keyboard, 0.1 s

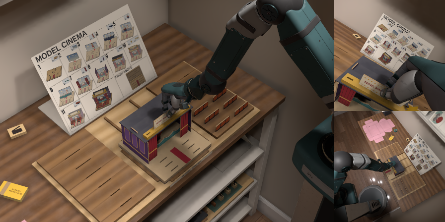R -1 1190 1117, -20 98 -7, -64 -8 77, 0, tips 15 38 124, 17 52 126, 7 44 63. Base. Camera 1380, 0 73 69, 100 0 0

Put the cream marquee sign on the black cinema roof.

-
